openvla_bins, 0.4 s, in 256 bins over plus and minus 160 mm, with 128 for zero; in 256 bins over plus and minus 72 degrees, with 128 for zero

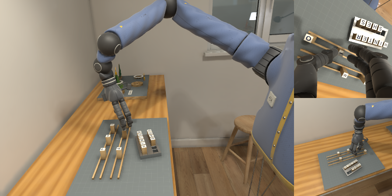R -98 108 950, 31 92 24, 35 12 -93, 23, tips 0 -24 177, 15 22 178, -15 22 179. Base. Camera 543, -6 -93 -37

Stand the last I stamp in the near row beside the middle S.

129 143 136 127 125 126 37 128 129 128 128 128 128 128 127 128 128 128 128
